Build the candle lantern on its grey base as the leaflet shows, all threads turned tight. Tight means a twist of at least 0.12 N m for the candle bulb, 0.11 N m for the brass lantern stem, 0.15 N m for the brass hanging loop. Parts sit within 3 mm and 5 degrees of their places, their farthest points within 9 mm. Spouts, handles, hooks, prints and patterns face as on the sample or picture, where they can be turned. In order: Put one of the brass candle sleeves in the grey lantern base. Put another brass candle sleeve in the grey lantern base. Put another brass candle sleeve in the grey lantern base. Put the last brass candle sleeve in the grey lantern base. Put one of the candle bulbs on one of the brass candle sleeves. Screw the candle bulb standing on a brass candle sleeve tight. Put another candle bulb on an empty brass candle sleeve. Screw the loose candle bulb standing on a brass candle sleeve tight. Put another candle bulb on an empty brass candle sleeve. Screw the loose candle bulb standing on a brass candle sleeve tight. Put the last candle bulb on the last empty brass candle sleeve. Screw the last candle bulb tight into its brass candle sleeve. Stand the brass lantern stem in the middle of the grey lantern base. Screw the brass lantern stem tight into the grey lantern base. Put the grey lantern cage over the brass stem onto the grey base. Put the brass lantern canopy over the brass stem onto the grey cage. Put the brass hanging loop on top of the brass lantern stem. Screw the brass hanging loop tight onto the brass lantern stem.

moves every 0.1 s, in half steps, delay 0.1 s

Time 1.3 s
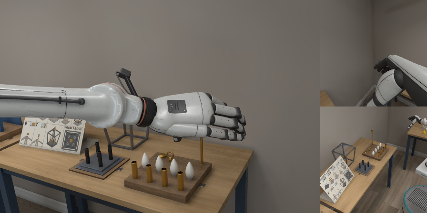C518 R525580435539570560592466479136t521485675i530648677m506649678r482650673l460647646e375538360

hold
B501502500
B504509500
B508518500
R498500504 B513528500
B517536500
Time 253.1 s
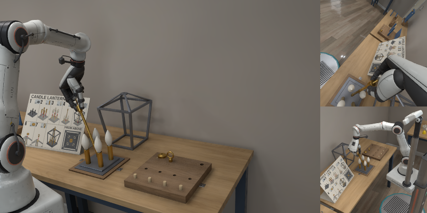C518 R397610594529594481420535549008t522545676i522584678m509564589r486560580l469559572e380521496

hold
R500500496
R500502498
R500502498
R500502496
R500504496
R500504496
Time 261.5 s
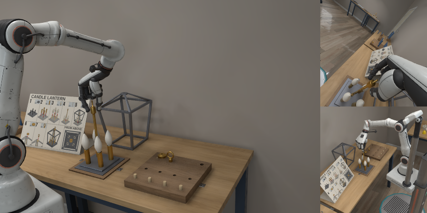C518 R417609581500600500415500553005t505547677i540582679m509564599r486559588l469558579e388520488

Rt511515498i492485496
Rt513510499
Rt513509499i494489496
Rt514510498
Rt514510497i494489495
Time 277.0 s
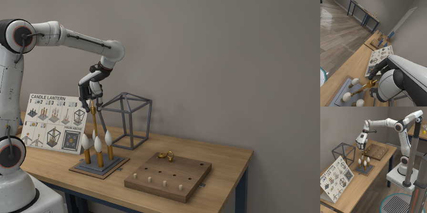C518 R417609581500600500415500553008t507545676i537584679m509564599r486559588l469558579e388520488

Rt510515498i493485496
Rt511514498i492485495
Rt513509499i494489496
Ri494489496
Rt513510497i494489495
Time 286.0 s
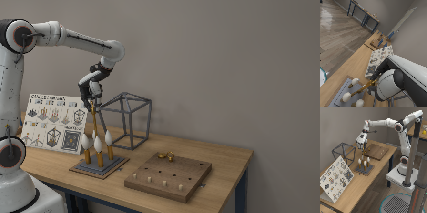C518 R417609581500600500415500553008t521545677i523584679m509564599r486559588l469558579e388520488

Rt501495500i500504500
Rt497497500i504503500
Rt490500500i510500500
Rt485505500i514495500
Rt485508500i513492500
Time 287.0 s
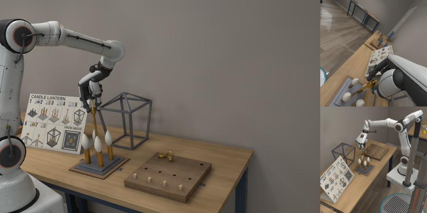C518 R417609581500600500415500553000t507552677i538578678m509564599r486559588l469558579e388520488

R500500498t514509498
Rt514510497i494489495
Rt514511496i493488494
Rt514512496i493488494
Rt514514495i494486494
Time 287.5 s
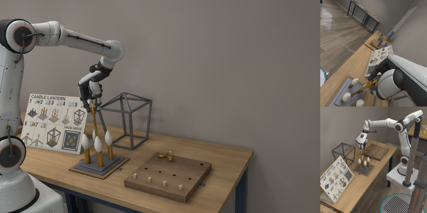C518 R417609581500600500415500553003t511548677i533581679m509564599r486559588l469558579e388520488

Rt513515495i495485494
Rt512517495
Ri499484495
Rt502498500i499502500
Rt500495500i499505500
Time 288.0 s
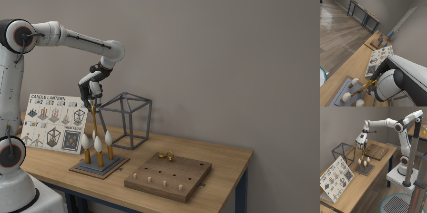C518 R417609581500600500415500553008t522545677i523584679m509564599r486559588l469558579e388520488

Rt498496500i502504500
Rt492498500i507501500
Rt486503500i513497500
Rt484507500i514493500
Rt489509499i510492499
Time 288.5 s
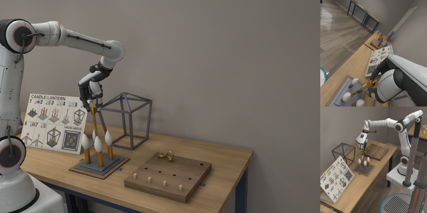C518 R417609581500600500415500553013t515541677i530587679m509564599r486559588l469558579e388520488

Rt499511499i502490499
Rt508514499i495487497
Rt512515498i492485496
Rt513509499i494489496
Ri495489496
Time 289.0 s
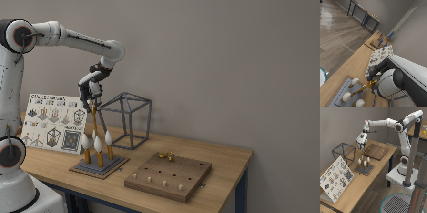C518 R417609581500600500415500553000t507552677i537578679m509564599r486559588l469558579e388520488

Rt514509498i495489495
Rt514510497i494488495
Rt514511496i493488494
Rt514513495i493487494
Rt514514495i494486494
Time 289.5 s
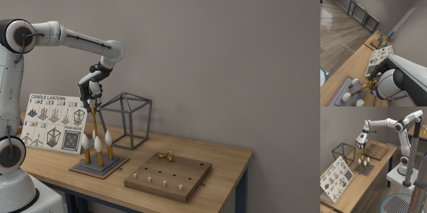C518 R417609581500600500415500553004t512548677i532581679m509564599r486559588l469558579e388520488

Rt513516495i496485494
Ri498484495
Rt503499500i497501500
Rt501496500i498504500
Rt500495499i500504499
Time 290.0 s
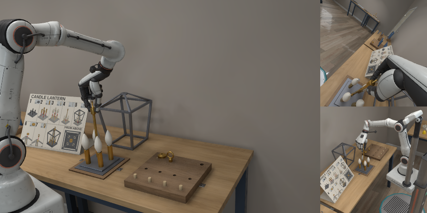C518 R417609581500600500415500553008t522545677i523585679m509564599r486559588l469558579e388520488

Rt496497499i505502499
Rt489501500i511499500
Rt484506500i514495500
Rt486509500i513492500
Rt494510500i505491500
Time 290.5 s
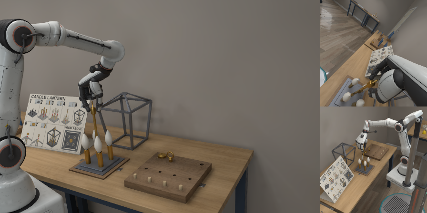C518 R417609581500600500415500553011t511543677i533586679m509564599r486559588l469558579e388520488

Rt505512499i498488498
Rt511515498i492485496
Rt514509499
Ri494489496
Rt514509498i495489495
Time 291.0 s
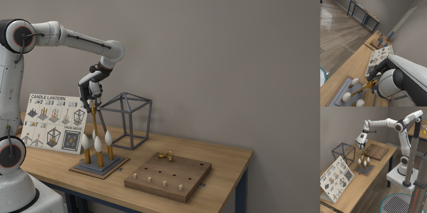C518 R417609581500600500415500553000t508551677i536579679m509564599r486559588l469558579e388520488

Rt513511497i494488495
Rt514512496i494488494
Rt514513496i493487494
Rt514514495i494486494
Rt513515495i495485494
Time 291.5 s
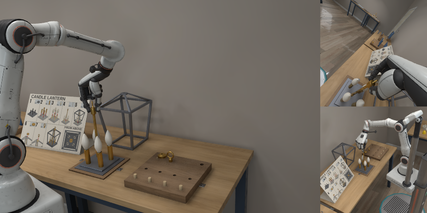C518 R417609581500600500415500553005t514547677i531583679m509564599r486559588l469558579e388520488

Rt511516495i497484495
Rt504500500i497500500
Rt502497500i499502500
Rt500495499i500504499
Rt498497499i503503499
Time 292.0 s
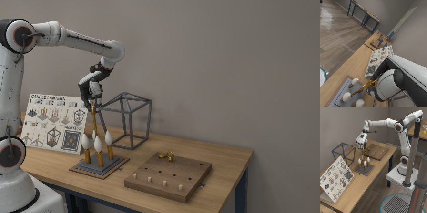C518 R417609581500600500415500553010t522544677i522586679m510564599r486559588l469558579e388520488

Rt491499500i508500500
Rt485504500i513496500
Rt484508500i514493500
Rt491509500i509492500
Rt501511499i500490498
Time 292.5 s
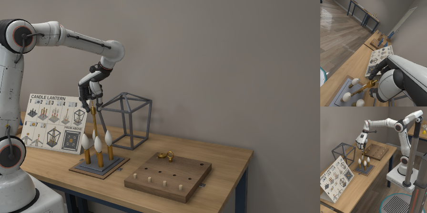C518 R417609581500600500415500553006t506546676i538583679m509564599r486559588l469558579e388520488

Rt510514498i494486496
Rt512515497i493485495
Rt513509499i494489497
Rt513509499i494489496
Rt514509498i494489495
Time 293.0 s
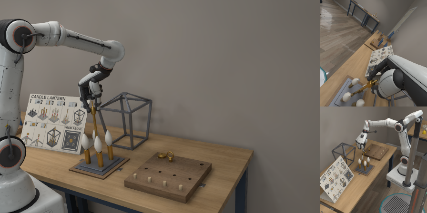C518 R417609581500600500415500553000t507552676i537578679m509564599r486559588l469558579e388520488

Rt514511497i494488495
Rt514512496i493487494
Rt514513495
Rt514515495i495485494
Ri496484495
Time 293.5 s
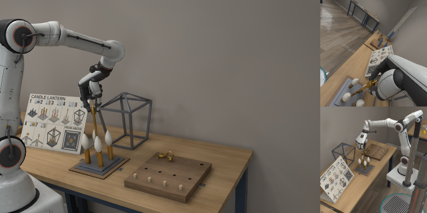C518 R417609581500600500415500553006t516546677i528583679m509564599r486559588l469558579e388520488

hold
Rt503499499i498502499
Rt500496499i500504499
Rt499496499i501504499
Rt494498500i506502500
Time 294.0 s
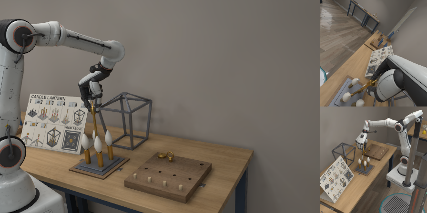C518 R417609581500600500415500553011t522543676i522586678m510564599r486559588l469558579e388520488

Rt488502500i512498500
Rt484507500i515494500
Rt487509500i511492500
Rt496510500i503491499
Rt506512499i496487497
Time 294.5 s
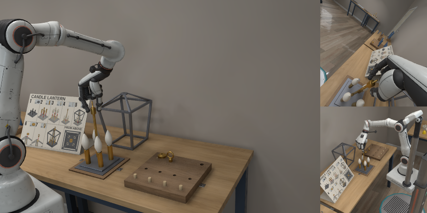C518 R417609581500600500415500553005t506547676i538583678m509564599r486559588l469558579e388520488

Rt512514498i493485496
Rt514509499i494488497
Ri494489496
Rt514509498i494489495
Rt514511497i494488495
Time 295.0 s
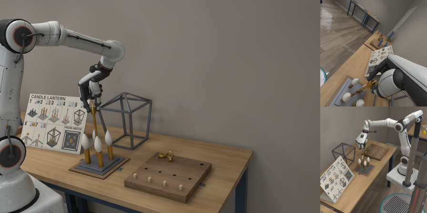C518 R417609581500600500415500553000t509550677i536579679m509564599r486559588l469558579e388520488

Rt514512496i494488494
Rt514513495i494487494
Rt514514495i494486494
Rt513516495i495485495
Rt511517495i497484495
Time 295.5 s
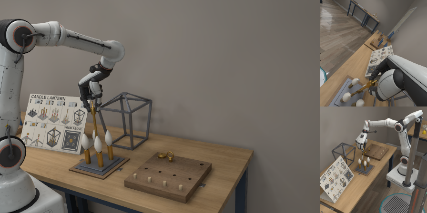C518 R417609581499600500415500553006t516546677i528583679m509564599r486559588l469558579e388520488

Rt505500500i497501500
Rt505496500i499504500
Rt504495500i499505500
Rt498497499i503503499
Rt490500500i509499500
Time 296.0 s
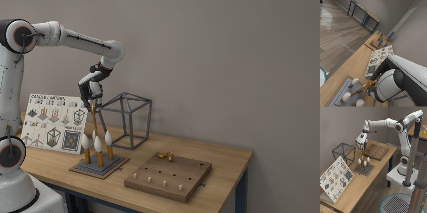C518 R417609581500600500415500553012t522542677i523587679m510564599r486559588l469558579e388520488

Rt485505500i515495500
Rt485508500i514492500
Rt493509499i507492499
Rt503512499i499489498
Rt510515498i493485496
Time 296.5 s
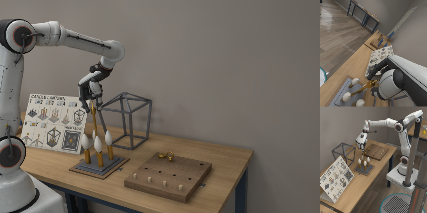C518 R417609581500600500415500553001t505549676i539580678m509564599r486559588l469558579e388520488

Rt512514498i493485495
Rt513509499i494489496
Ri494489496
Rt514509498i493489495
Rt515510497i493489495
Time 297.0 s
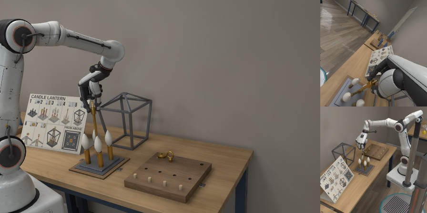C518 R417609581500600500415500553000t507552676i536578679m509564599r486559588l469558579e388520488

Rt517511496i494488494
Rt518512496i494488494
Rt518513496i494487495
Rt518514496
hold
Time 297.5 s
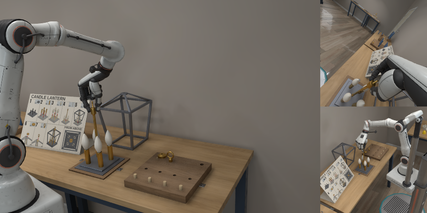C518 R417609581499600500415500552004t510548676i527582678m509564599r486559588l469558579e388520488

Rt510509497i500490496
Rt508499500i499500499
Rt508493501i499506500
hold
hold
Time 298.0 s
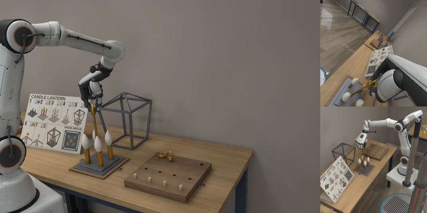C518 R417609581500600500415500553011t521543676i522587678m510564599r486559588l469558579e388520488

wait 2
R500500498
Rt499501500i499501500m500500503r500499502l500499501
Ri499502499m499500503r499500503l500500502
Rm499500503l500500502
Rt500505500i501494500m499498504r500499504l501498504
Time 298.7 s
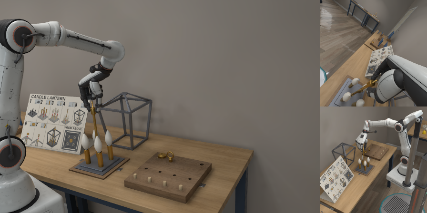C518 R417609581500600500415500553014t522541676i522589678m509564601r486558590l469557581e388520488

Ri500497500
Ri500496500
Rt500503499i500496499
Rt501511497i502487497m500500497r500501497l501501498
Rt501520494i503480493m500500495r500500496l501501496
Rt502522493i504478492r500500496
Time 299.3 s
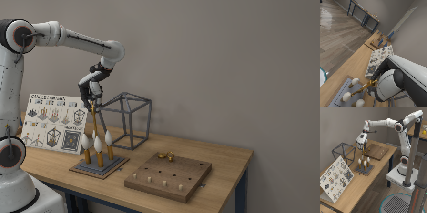C518 R417609581500600500415500553007t522545676i522585678m509562603r486557592l470556583e388520488

Rt502523493i504478492m500500495r500500496l501501496
R500498496500504500500m500500496r500500496l501501497
R500498496500512500500m500500496r500501496l501501497
R500498496500518500500m500500496r500501496l500501497
R500498496500518500500
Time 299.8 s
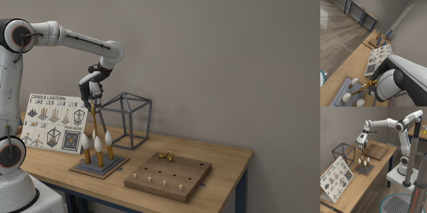C518 R417609581499600500420500560006t521546676i523584678m509562596r486558585l470557577e387519486

R500498498500518500500m500500496r499501496l500501497
R500498498502520498500t504523493m500500496r499501496l500501497
R500498498502520498500
R500498496500520500500t506523493m500501497r500502498l500501498
R502498498500516500500
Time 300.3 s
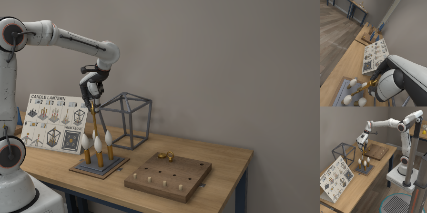C518 R417609581499600500432500573006t517546676i524584678m509563591r486559580l469559573e384517482

R502498498502512498500
R502498498502508498500t509523493m500501499r499501499
R502498498500506500500
R502498498500506500500t511523493
R500498498500498500500
